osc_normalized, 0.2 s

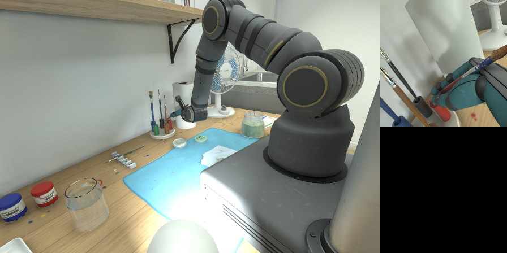R 638 -35 858, 83 43 -35, 43 -90 -7, 0, tips 12 33 105, 20 42 105, 6 46 105. Base. Camera -58 366 1128, 75 -54 -39, -60 -80 -6

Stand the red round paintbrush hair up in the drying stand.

[0.002, -0.006, 0.034, -0.031, 0.032, 0.014, 1.00, 0.000, 0.000, 0.000, 0.000, 0.000, 0.000, 0.000, 0.000, 0.000, 0.000, 0.000, 0.000]
